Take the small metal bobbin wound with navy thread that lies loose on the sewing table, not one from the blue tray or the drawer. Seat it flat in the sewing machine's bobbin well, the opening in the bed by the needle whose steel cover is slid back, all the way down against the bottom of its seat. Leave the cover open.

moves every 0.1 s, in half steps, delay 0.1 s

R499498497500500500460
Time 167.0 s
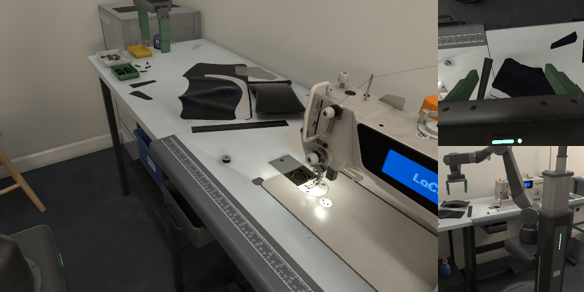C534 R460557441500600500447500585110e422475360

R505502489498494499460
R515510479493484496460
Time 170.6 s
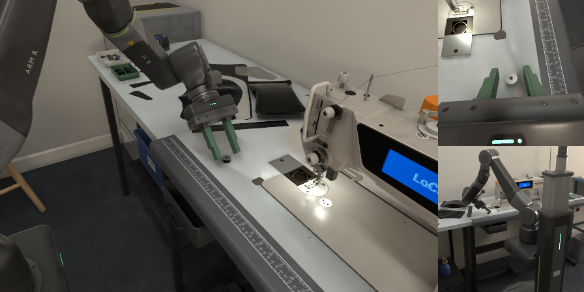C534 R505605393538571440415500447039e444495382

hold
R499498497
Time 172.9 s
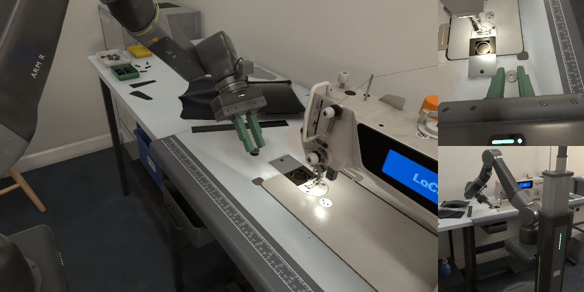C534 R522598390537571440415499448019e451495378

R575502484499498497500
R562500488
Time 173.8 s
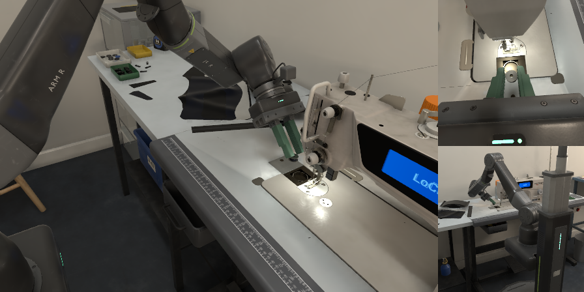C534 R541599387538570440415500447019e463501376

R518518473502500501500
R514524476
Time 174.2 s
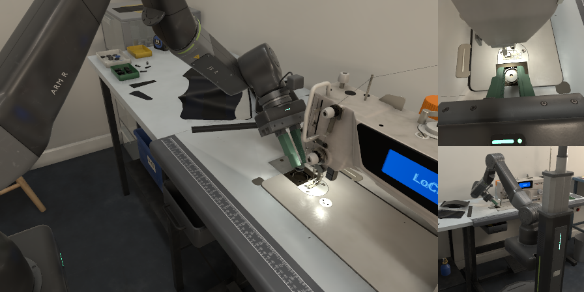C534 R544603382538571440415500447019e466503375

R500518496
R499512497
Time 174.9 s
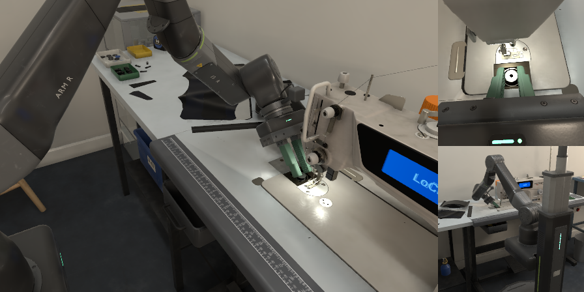C534 R545607381538571440415500447019e468505376

hold
hold
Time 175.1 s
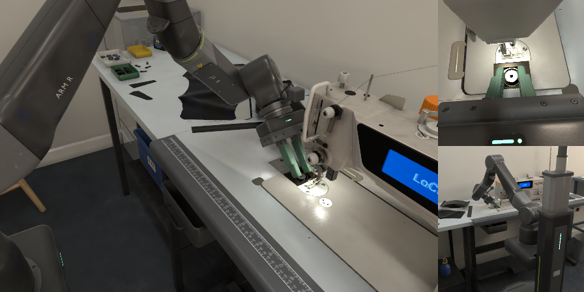C534 R545607381538571440415500447024e468505376

R499498497
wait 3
R492480512500500500540
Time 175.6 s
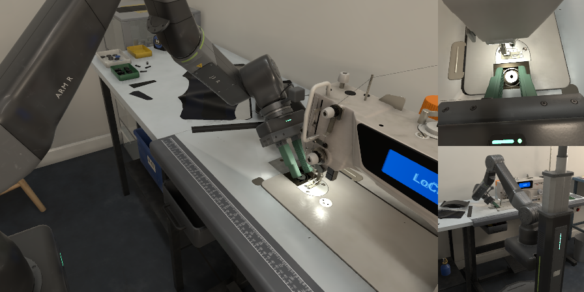C534 R545607381538571440415500447023e468505376

R482460527500500500540
R473440540500500500540
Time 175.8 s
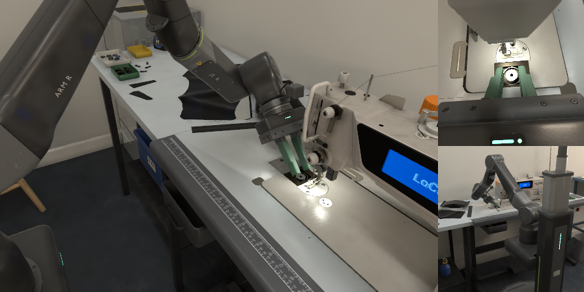C534 R544605383538571440415500447023e468504376

R471430546500500500540
R471434544500500500540
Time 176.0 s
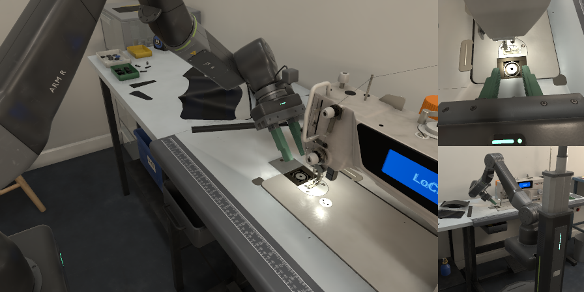C534 R541598388538571440415500447046e464502376

R476444535500500500523
R483460525
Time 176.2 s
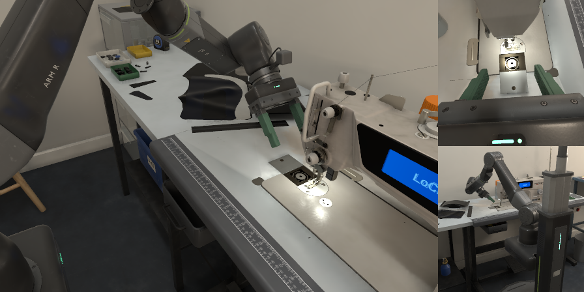C534 R538591392538571440415500447080e460499377

R489472517
R494488508
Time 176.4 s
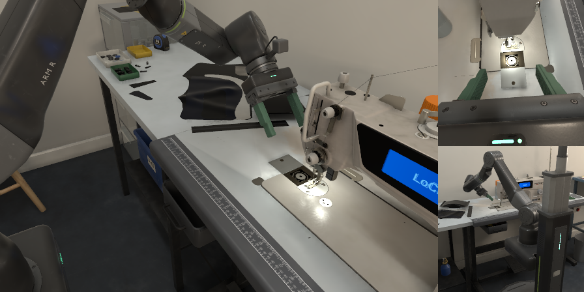C534 R536588395538571440415500447080e458498377

hold
R499498497
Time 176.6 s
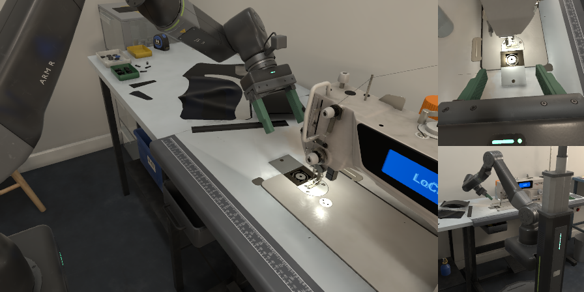C534 R536587396538571440415500447080e457498377

hold
hold
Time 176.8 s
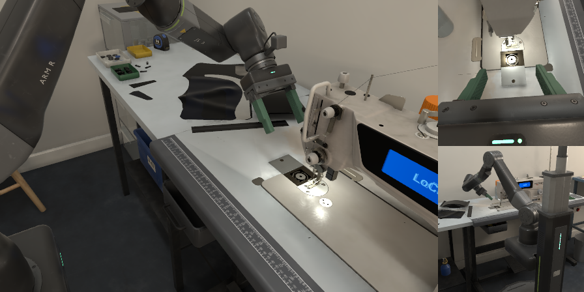C534 R536587396538571440415500447080e457498377

hold
hold
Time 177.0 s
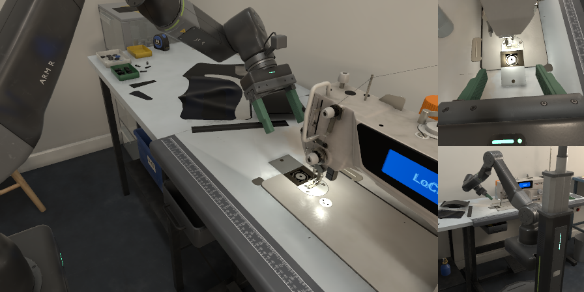C534 R536587396538571440415500447080e457498377

hold
hold
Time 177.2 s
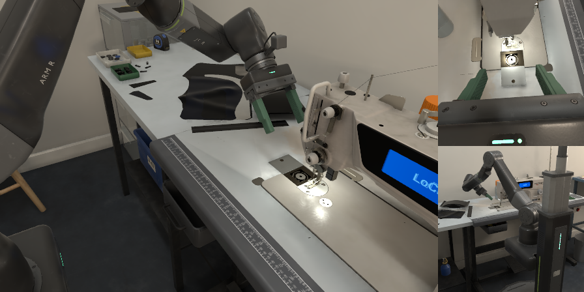C534 R536587396538571440415500447080e457498377

hold
hold
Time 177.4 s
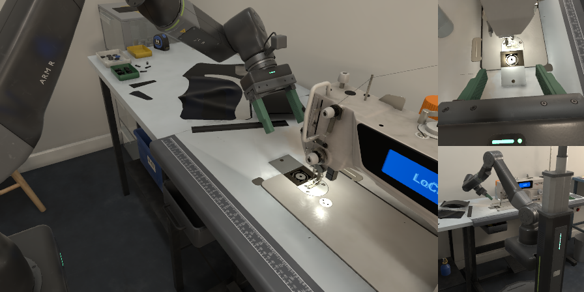C534 R536587396538571440415500447080e457498377

done
